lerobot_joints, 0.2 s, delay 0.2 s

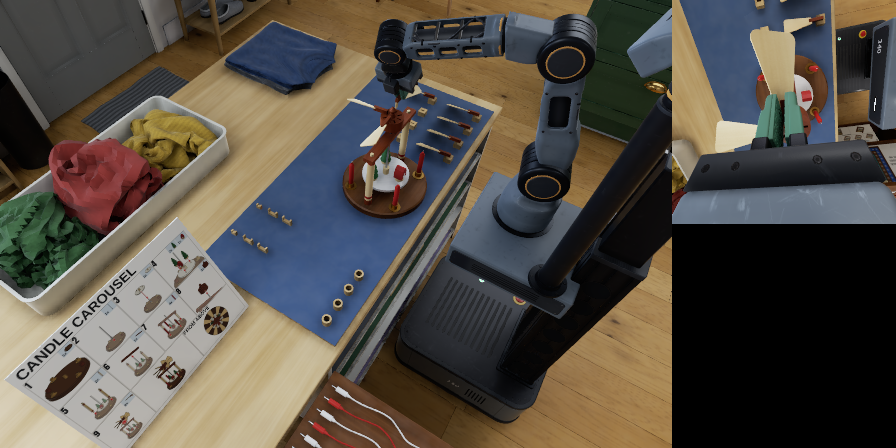R joints -12 6 101 -24 81 108, 447 8 333, -2 -42 -91, -100 0 2, 7. Torso joints 474. Base. Camera 66 910 1083, 32 -50 -81, -84 -54 0
{"j1.pos": -12.5, "j2.pos": 5.9, "j3.pos": 100.8, "j4.pos": -24.1, "j5.pos": 81.3, "j6.pos": 107.8, "grip.pos": 7, "t1.pos": 474.1, "forward.pos": 0.0, "left.pos": 0.0, "turn_left.pos": 0.0}

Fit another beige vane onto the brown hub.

{"j1.pos": -12.2, "j2.pos": 6.3, "j3.pos": 101.8, "j4.pos": -23.7, "j5.pos": 80.2, "j6.pos": 108.4, "grip.pos": 0, "t1.pos": 474.1, "forward.pos": 0.1, "left.pos": 0.0, "turn_left.pos": 0.0}
